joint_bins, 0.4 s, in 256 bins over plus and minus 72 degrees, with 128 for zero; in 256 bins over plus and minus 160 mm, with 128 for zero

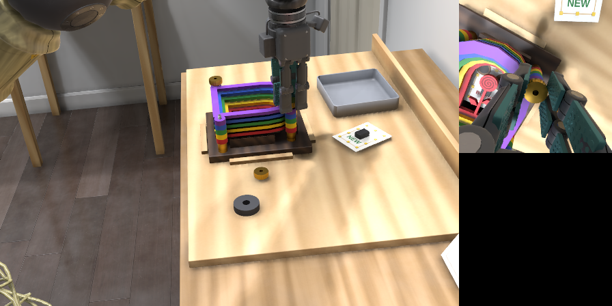R joints 141 36 36 98 -52 -71 45, 759 -269 121, 0 -1 -100, -17 -99 1, 22. Torso joints 480. Camera 277 -1131 640, 32 78 -54, 90 -42 -8

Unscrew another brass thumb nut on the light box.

120 135 142 128 119 120 50 29 127
